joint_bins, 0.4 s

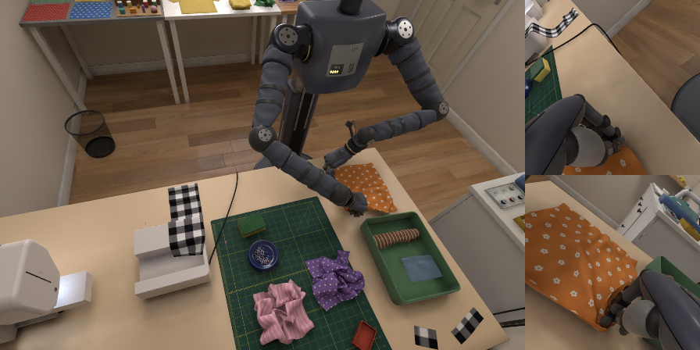R joints 58 28 -86 74 105 -44 -60, 510 -25 781, -4 11 -99, 4 99 10, 0, tips 8 53 122, 20 41 122, 11 59 130, -12 43 120, -28 49 109. L joints 52 29 -96 113 52 -51 -6, 307 -18 782, 1 11 -99, 5 99 11, 0, tips 12 -45 124, 23 -48 125, 4 -52 127, -12 -47 122, -27 -49 109. Torso joints 729. Base. Camera 874 -573 1677, -54 23 -81, 28 96 8

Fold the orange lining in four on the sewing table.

126 130 130 127 129 127 123 0 128 128 128 128 128 128 128 128 128 128 128 128 128 128 128 126 124 128 124 126 128 129 0 128 128 128 128 128 128 128 128 128 128 128 128 128 128 128 128 128 128 128
